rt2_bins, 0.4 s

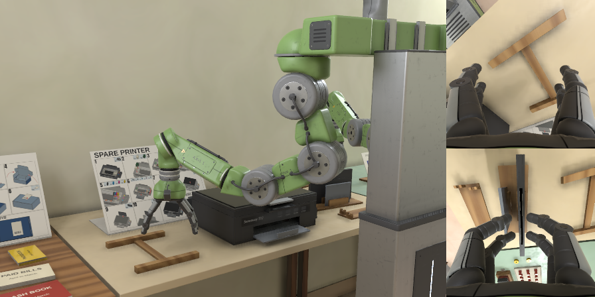R 562 -434 169, 0 0 -100, 99 -12 0, 23, tips 18 -22 146, 18 17 145, -18 17 146, -18 -18 146. L 423 383 93, 0 0 -100, 56 83 0, 126, tips 19 74 147, 18 -74 146, -18 -74 147, -18 74 147. Base. Camera -786 1013 567, 82 -55 -17, -56 -83 0

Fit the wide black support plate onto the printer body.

0 128 127 128 128 128 126 197 128 127 128 128 131 128 128 132 128 128 125 128 128 128 128 128 128 128 0 128 128 128 128 128 128 128 128 128 128 128 128 128 128 128
